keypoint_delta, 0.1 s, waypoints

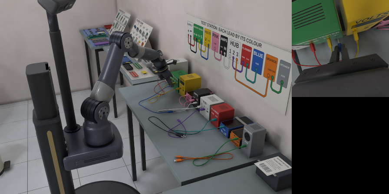R 126 779 1725, 40 91 14, 35 0 -94, 10. Base. Camera 1638, -2 45 89, 100 4 0

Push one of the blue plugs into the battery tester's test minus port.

R514500505503500492497500510
